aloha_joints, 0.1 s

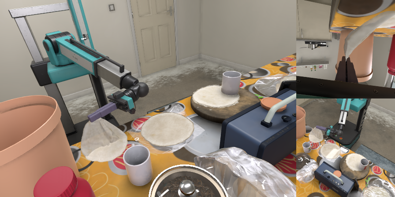R joints -24 73 151 -87 -97 -68, 711 3 867, 28 -96 -2, 96 28 9, 2. Torso joints 552. Camera 1330 -21 1246, -79 35 -50, 47 87 -12
[-0.419, 1.268, 0.151, -1.516, -1.691, -1.178, 0.01, 0.552]

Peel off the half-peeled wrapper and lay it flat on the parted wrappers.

[-0.424, 1.251, 0.145, -1.509, -1.697, -1.081, 0.00, 0.552]
